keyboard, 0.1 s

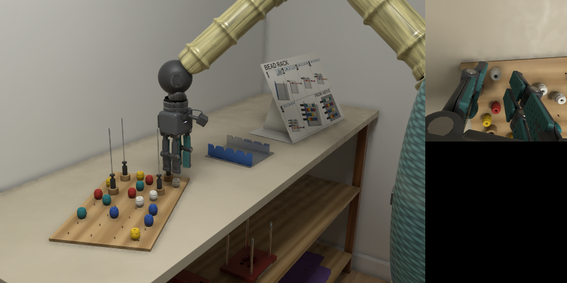R -92 461 1152, 0 100 -1, -50 0 -86, 36. Base. Camera 541, 0 33 94, 100 -1 0

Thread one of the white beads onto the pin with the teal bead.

> f10
